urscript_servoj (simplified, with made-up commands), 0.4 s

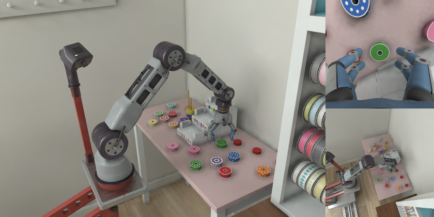R joints -1 40 95 0 45 -148, 891 12 58, -1 0 -100, -86 51 1, 76, tips 19 -46 146, 18 46 146, -18 46 146, -18 -46 146. Torso joints 366. Base. Camera 84 -997 856, 38 81 -44, 89 -45 -6
servoj([-0.0182, 0.6909, 1.6658, 0.0059, 0.7918, -2.5879])
rq_move(101)
set_thumb([0.019, -0.046, 0.146])
set_index([0.018, 0.046, 0.146])
set_middle([-0.018, 0.046, 0.146])
set_ring([-0.018, -0.046, 0.146])
set_torso([0.366])
set_base([0.000, 0.000, 0.0000])

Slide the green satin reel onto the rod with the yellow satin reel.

servoj([-0.0186, 0.7116, 1.6778, 0.0024, 0.7537, -2.5914])
rq_move(100)
set_base([0.000, 0.000, 0.0001])
